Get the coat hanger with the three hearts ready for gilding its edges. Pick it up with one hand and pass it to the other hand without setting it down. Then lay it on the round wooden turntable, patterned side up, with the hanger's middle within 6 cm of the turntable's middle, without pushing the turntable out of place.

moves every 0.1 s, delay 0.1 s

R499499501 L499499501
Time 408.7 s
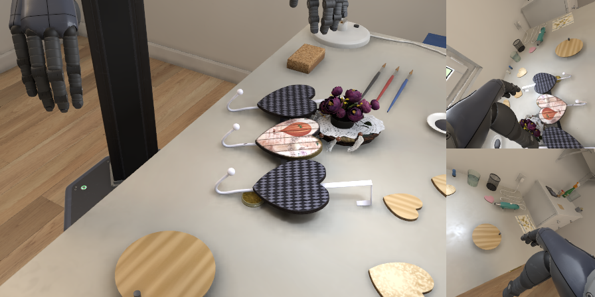C538 R450579388500600500525500403096t515488623i521606624m504606625r487607622l472604602e378568430 L536581451500600500475500597096t515512623i521394624m504394625r487393622l472396602e553579531

hold
Li501500500r500511501l500502501
Li502500500m501500500r500542494l502524507
Li502500500m502500500r502563467l506554496
Lr503550448l507560468
Ll505538455
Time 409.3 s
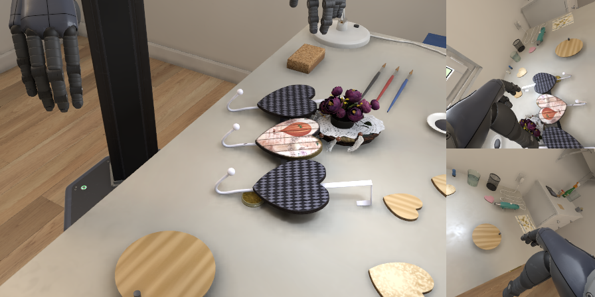C538 R450579388500600500525500403096t515488623i521606624m504606625r487607622l472604602e378568430 L536581451500600500475500597096t515512623i523395624m505394625r488439613l474424609e553579531

Ll501511465
Ll500500486
Lr500499495l500499494
L499504500499498500500
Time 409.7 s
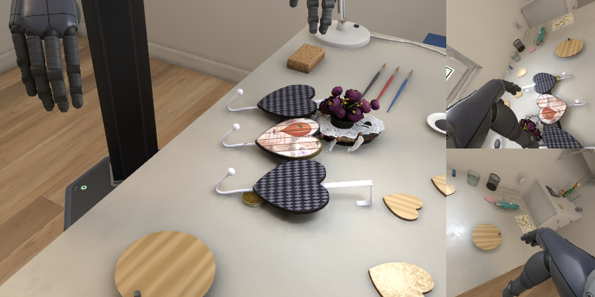C538 R450579388500600500525500403096t515488623i521606624m504606625r487607622l472604602e378568430 L536581451500600500475500597096t515512623i523394624m506394625r490461570l478462563e553579531

L498510499498495500500
L498519498497491501500
L499526497495488501500
L499531497495486501500
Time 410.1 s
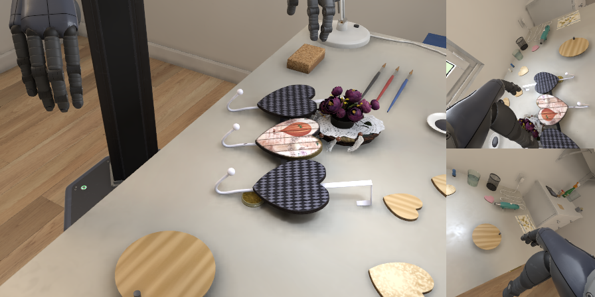C538 R450579388500600500525500403096t515488623i521606624m504606625r487607622l472604602e378568430 L536586450499600498468502595096t515512623i523394624m506394625r490460566l479461560e551584533

L498532497495484501500e478528510
L498533496494484502500e475528510
L498533496494484502500e471529510
L498533497494484501500e468528509
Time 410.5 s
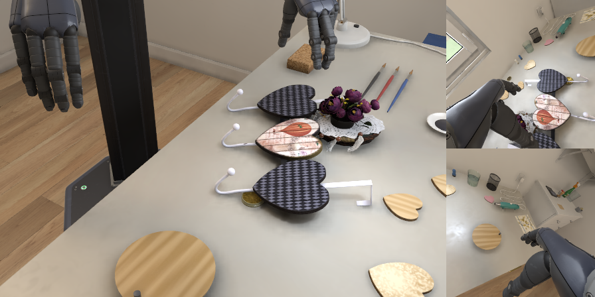C538 R450579388500600500525500403096t515488623i521606624m504606625r487607622l472604602e378568430 L535600448498599489447508585096t515512623i523394624m506394625r490460566l479461560e540597537

L498533497494485501500
L498533496495485501500
L498532496495485501500
L498526497495487501500e470516505
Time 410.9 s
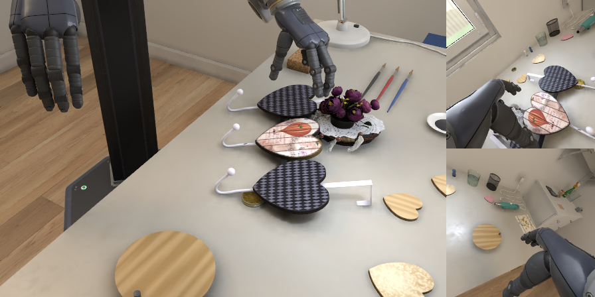C538 R450579388500600500525500403096t515488623i521606624m504606625r487607622l472604602e378568430 L535615445499598480429513569096t515512623i523394624m506394625r490460566l479461560e525609541

L498520498496490500500
L499512499498494500500
hold
R499500501
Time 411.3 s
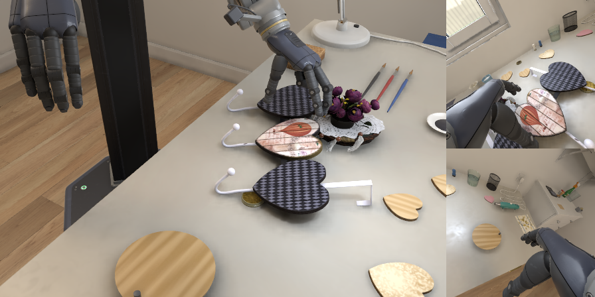C538 R450579388500600500525500403096t515488623i521606624m504606625r487607622l472604602e378568430 L535624444501597475419516556096t515512623i523394624m506394625r490460566l479461560e515614543

hold
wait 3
L499499502
L499499503
hold
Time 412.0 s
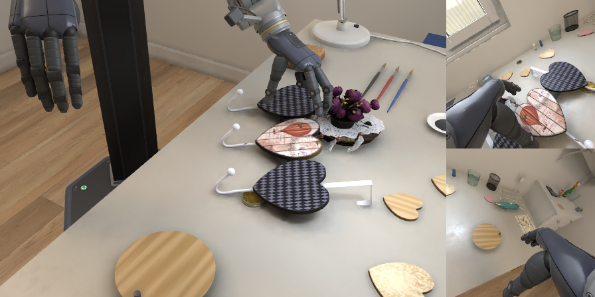C538 R450579388500600500525500403096t515488623i521606624m504606625r487607622l472604602e378569430 L535624444501597475419516556096t515512623i523394624m506394625r490460566l479461560e515614543

hold
L500501501
L501509500
L502517500e505495509
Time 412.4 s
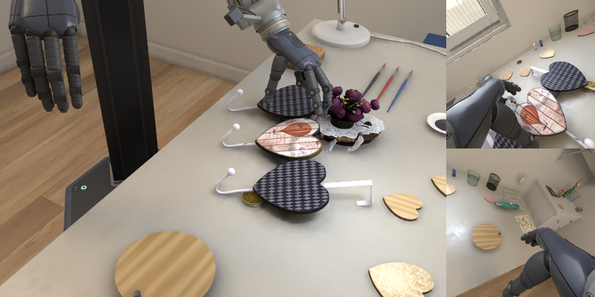C538 R450579388500600500525500403096t515488623i521606624m504606625r487607622l472604602e378569430 L534624444501597475419516556096t515512623i523394624m506394625r490460566l479461560e514614543

L503522501e517488513
L504525501e523485513
L503522501e522486509
L502517501e519488505
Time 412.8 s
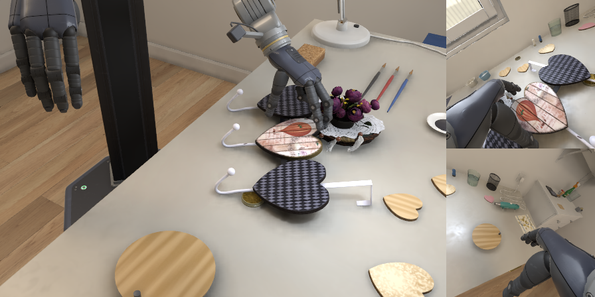C538 R450579388500600500525500403096t515488623i521606624m504606625r487607622l472604602e378568430 L536634444501597475419516556096t515512623i523394624m506394625r490460566l479461560e520610548

L502514501e513491503
L501512501e508494501
L501507501e504497500
Le502499499
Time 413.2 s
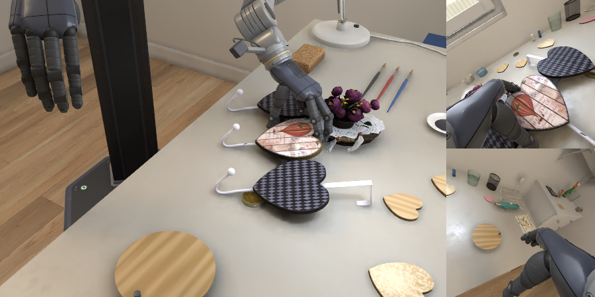C538 R450579388500600500525500403096t515488623i521606624m504606625r487607622l472604602e378568430 L537641444501597475419515556096t515512623i523394624m506394625r490460566l479461560e526605550

hold
Li501500500
L499499501t500496501i500503501m500504500
Lt500488501m500512500
Li500503501m500512500
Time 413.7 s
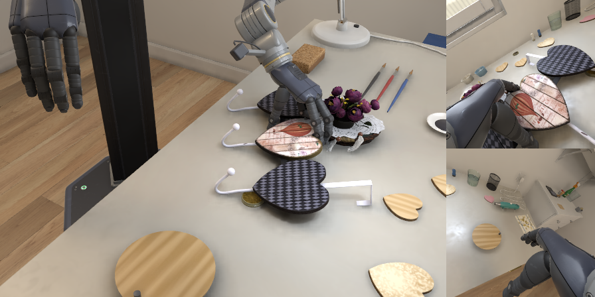C538 R450579388500600500525500403096t515488623i521606624m504606625r487607622l472604602e378568430 L537641444501597475419515556096t515511623i524394624m506395625r490460566l479461560e526605550

Lt500487500m500512500
Lt500488500m500512500
Lt500487500m500512500
Lt500493501i500506502m500501500
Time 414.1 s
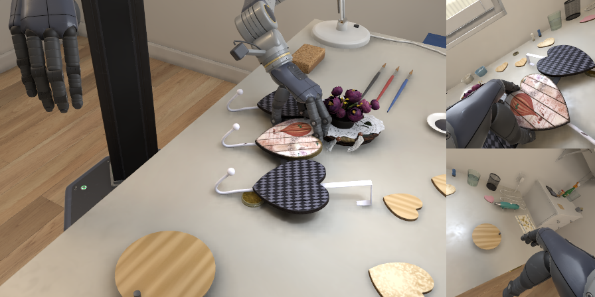C538 R450579388500600500525500403096t515488623i521606624m504606625r487607622l472604602e378568430 L537641444501597475419515556078t515496624i524396625m506410625r490460566l479461560e526605550

Lt500481499i499512503m500506499r500500497l501499498
Lt501469497i499518504m500512499
Lt501466495i499520504m500514498r500500497l501500497
Lr500500497l500500497
Lr500500497
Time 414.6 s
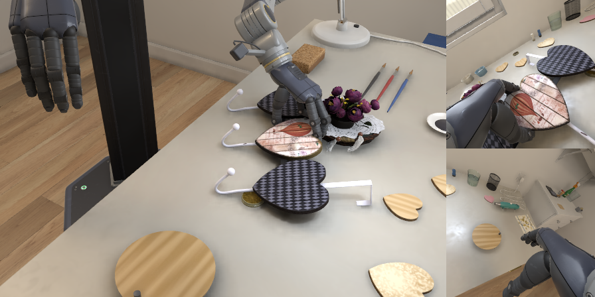C538 R450579388500600500525500403096t515488623i521606624m504606625r487607622l472604602e378568430 L537641444501597475419516556073t516494624i524398625m506413625r490460563l479461558e526605550

Li498518503r500500497l500500498
Lr500500497l501499498
hold
L499498501i498516503r500499497l500499498
L498492501e509495497
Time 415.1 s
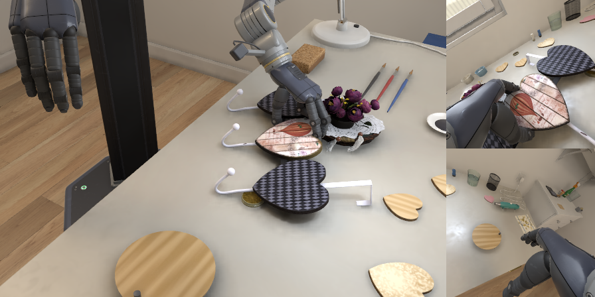C538 R450579388500600500525500403096t515488623i521606624m504606625r487607622l472604602e378568430 L537641444501597475419516556072t516494624i524400626m506413625r491460559l479460554e526605550

L496485501e517490495
R500499501 L494477501500500499500r499499499l500499499e515491493
R502500501500498499500 L492470501e509496491
R508501502500495497500 L490464502e507499488
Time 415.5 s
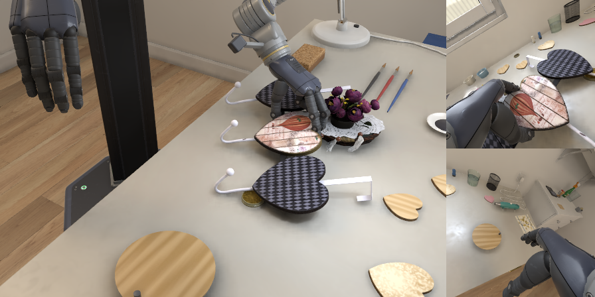C538 R450579388500600500525500403096t515488623i521606624m504606625r487607622l472604602e378568430 L536637444501597475419516556072t515493624i524399626m505413625r491459557l479459552e531602549

R513503503500492496500 L489461502r500499499l500500499e507499485
R520504504499489495500 L489459500e506501480
R524505503499486493500 L488460498500501500500e505503476
R526506504500485492500 L485465492499505501500e508499471
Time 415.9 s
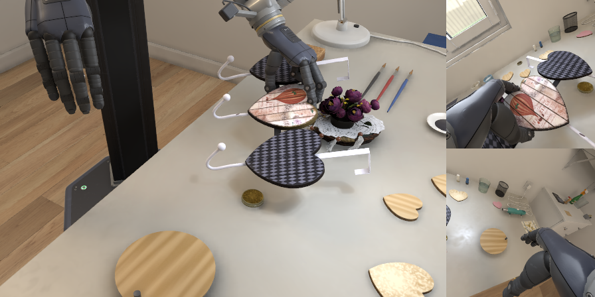C538 R457581388505600500536498407096t515488623i521606624m504606625r487607622l472604602e379570431 L532620444502597475419516556072t515494624i524399626m505413625r490458556l478459551e534602543

R527505504500485492500 L483471483499508502500e513493469
R527506504499485493500 L483482476499511502500e513491471
R527506504499485492500 L483492472499513502500e510491476
R528506504500485492500 L484498470499514502500e507492480
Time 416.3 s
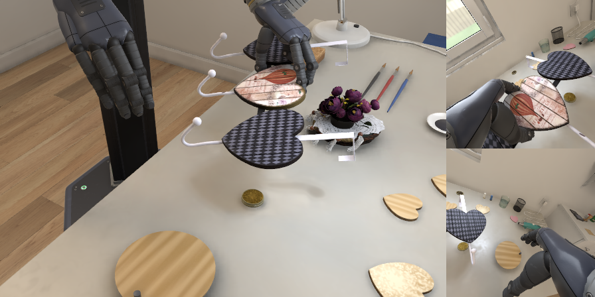C538 R469583390515599502556493417096t515488623i521606624m504606625r487607622l472604602e382574432 L525608437497597475425515565072t515494624i524399626m505413625r490458556l478459551e538600530

R527505503500485492500 L484499470499514502500e506492481
R527505504499485492500 L485500470499514503500e506493481
R526506504499485492500 L485499471498513503500e505493481
R525506503499485493500 L486499473498512502500e504492483
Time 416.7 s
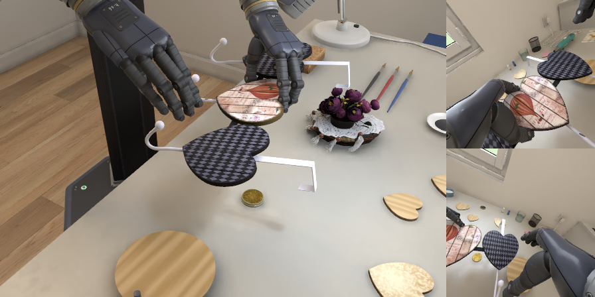C538 R482586391526596507572486432096t515488623i521606624m504606625r487607622l472604602e386577433 L518608424488596476440512579072t515494624i524399626m505413625r490458556l478459551e541596521

R523505503500487493500 L488499477499511502500
R518503503500490494500 L491499482499508502500
R513502503499493496500 L493499488498506501500t503467495i498515502m501512499r500499500
R506501502 L496498494
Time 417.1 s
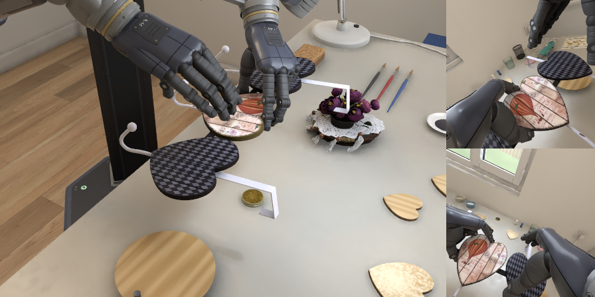C538 R492588392532594512582479447096t515488623i521606624m504606625r487607622l472604602e392578434 L513608414482596478453511587072t515494624i524399626m505413625r490458556l478459551e543593513

R501499502500499499500 L498498499
hold
hold
hold
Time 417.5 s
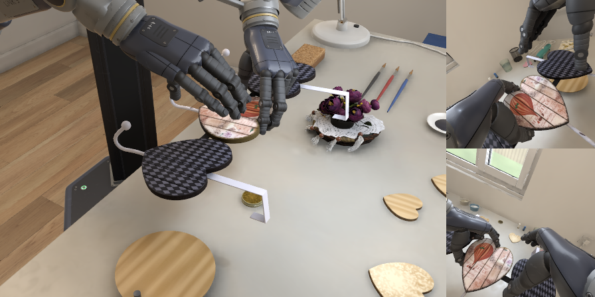C538 R495589392534593513584476451096t515488623i521606624m504606625r487607622l472604602e394578435 L512608411481596477456512589071t515493624i524401625m505413625r490457556l478459551e543593513

hold
R498499501
R497499502
hold
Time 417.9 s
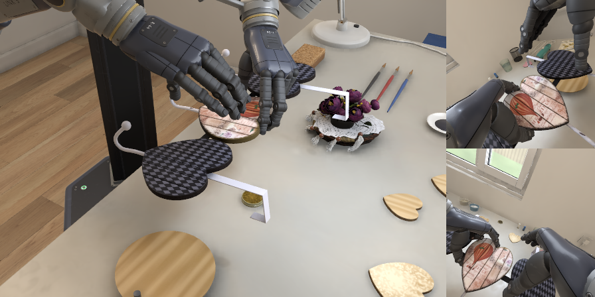C538 R495589392534593513584476451096t515488623i521606624m504606625r487607622l472604602e394578435 L512608411481596477456512589071t515493624i524401625m505413625r490457556l478459551e543593513

hold
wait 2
Ri501500500r500492501l500499501
Ri502500500m501500500r500462496l502480507
Ri502500500m502500500r502437471l505448498
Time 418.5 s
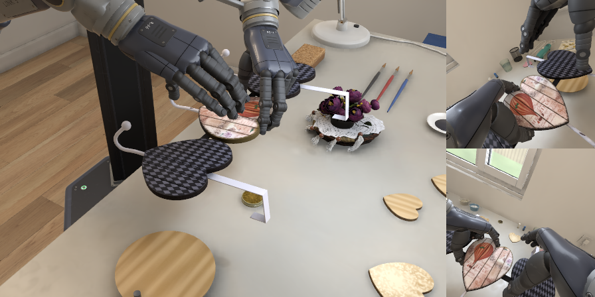C538 R494589393534593513584476451096t515488623i522605624m504606625r487601622l472603603e393579435 L512608411481596477456512589071t515493624i524401625m505413625r490457556l478459551e543593513

Rm502500500r502448450l507438471 Li498512503
Rr502475452l505460452
Rr501496474l502488464
Rl500501483
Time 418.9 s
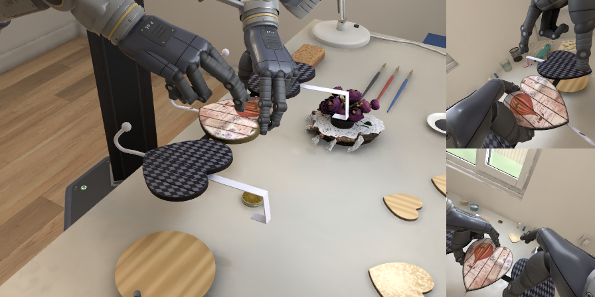C538 R494589393534593513584476451096t515488623i523606624m506606625r489540575l479538577e393579435 L512608411481596477456512589072t515493624i524398625m505413625r490457556l478459551e543593513

hold
R499504500t500503501i500497501m500499500r500500498l500500497
R501514500t500508502i500494502m500496501r500500497l501500497
R502525499501499499500t500503501i500497501m500498500r500500499l500500499
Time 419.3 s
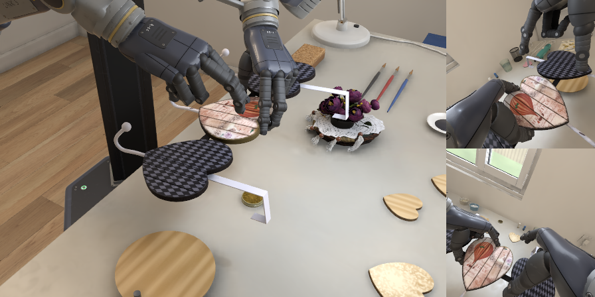C538 R495590392534593513584476451096t515489623i523604625m506606625r490540566l478539560e393579435 L512608411481596477456512589073t515493624i524398625m505413625r490457556l478459551e543593513

R503532498502499498500t500499500i501501500
R502530498501500498500l500500501
R502524499500500498500
R501518500
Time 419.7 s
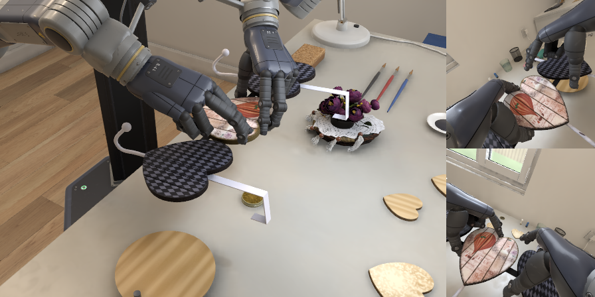C538 R496603391536592515584476451096t515490624i524603625m506604625r490540566l478539560e394584438 L512608411481596477456512589073t515493624i524398625m505413625r490457556l478459551e543593513

R501515500501500499500
R500511499
hold
hold
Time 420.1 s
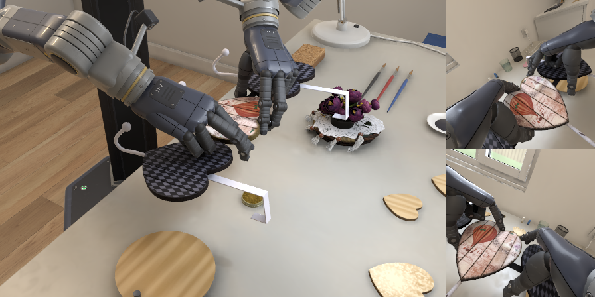C538 R497609391537592516583475451096t515490624i524603625m506604625r490540566l478539560e396587440 L512608411481596477456512589073t515493624i524398625m505413625r490457556l478459551e543593513

R499499502
hold
hold
Rt500506501i500497500m500496500 Lt502468496
Rt500514501i500489500m500488500
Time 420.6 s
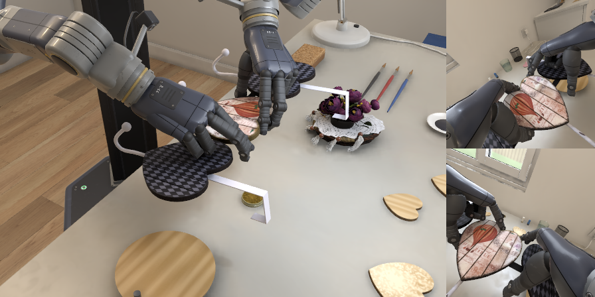C538 R497609391537592516583475451096t515490624i524603625m506604625r490540566l478539560e395587440 L512608411481596477456512589073t515493624i524398625m505413625r490457556l478459551e543593513

Rm500488500
Rt500510500i500506499m500488500
Rt500509499m500488500
Rt500510500m500488500
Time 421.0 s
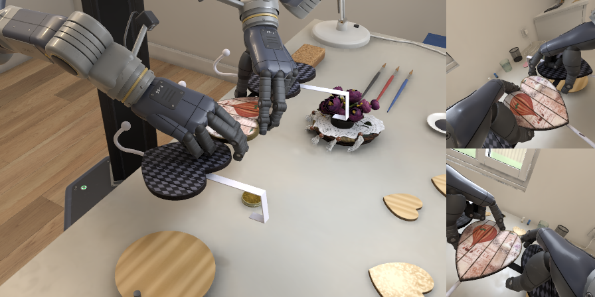C538 R497609391537592516583475451074t515504625i524596626m506591625r490540566l478539560e396587440 L512608411481595477456512589073t515493624i524398625m505413625r490457556l478459551e543593513

Rt500511500m500488500
Rt500511500m500499500
Rt500509500m500503500
Rt500497500m500498500
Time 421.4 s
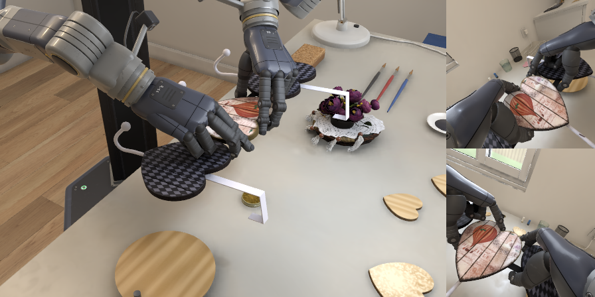C538 R497609391537592516583475451059t515517625i524602625m506579626r490540566l478539560e396587440 L512608411481596477456512589073t514493624i524398625m506413625r490457556l478459551e543593513

Rt500505499i500495501m500489498r500501499l500500499
Rt501517496i499489503m500483496r500500497l501500497
Rt502529492i499486503m499484496
Ri500490502m499489497r500500497l501501497
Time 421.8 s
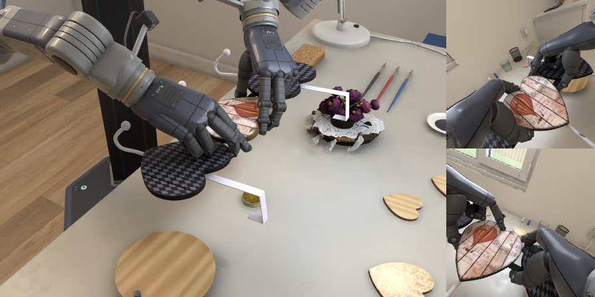C538 R497609391537592516583475451054t515518624i523598627m507577625r490540565l478539559e396587440 L512608411481596477456512589073t514493624i524398625m506413625r490457556l478459551e543593513

Rt502526492i501489501m499487497r500500497l501501497
Rt502523493i501489501
Rr500500497l500500498
Rl500500498
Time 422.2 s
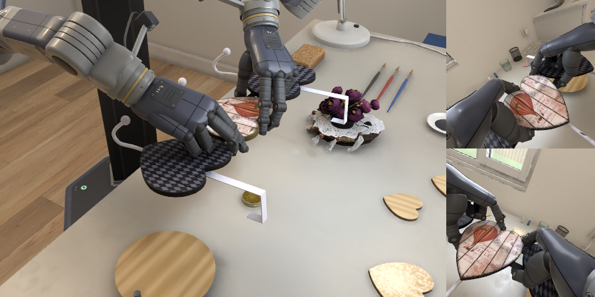C538 R497610391537591516583474451042t515525623i522592628m508573624r490540561l479540555e395588440 L512608411480595478456512589073t516493624i524398625m506413625r490457556l478459551e543593512

hold
Ri502493501r500501497l500501498
hold
L499499501t501476498i498510502m501509500
Lt500492500i499503501m500503500
Rr500501499l500501499 L500498502t500501500i500499500m500499500
Lt500502500i500498500m500499500
L500498502t500503500i500499500m500498500
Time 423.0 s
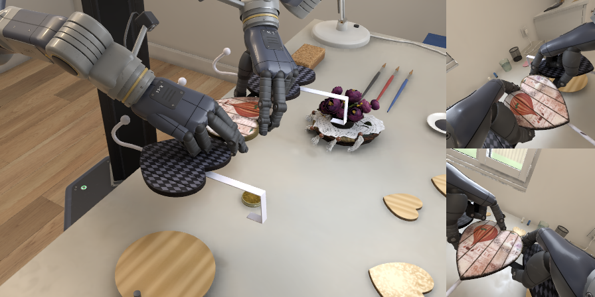C538 R497610391537592515583474451042t515525623i522592628m508572624r490541557l478541552e395588440 L512608411480596478456512589076t516494624i524395625m506411625r490457556l478459551e543593513

Rt502520495m498488498r499501499 L499498502t499503500m500497500
L499497503t499513500m500486500r500502503l500500503
L499497503500500500500t499517498m501481499r500501503l500501503
Ri503494501 L499496503m501482498r500502507l501502506
